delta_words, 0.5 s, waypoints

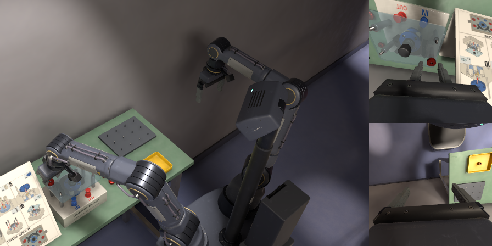R 253 1223 1398, 0 100 0, -74 0 -67, 110. L -297 1316 991, -24 95 20, -64 0 -77, 37. Base. Camera 1479, 9 71 70, 99 -12 0

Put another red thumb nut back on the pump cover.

R right 0 L right 141 up 20 away 87 tipnear 6 cw 3 tipright 7 B500500500
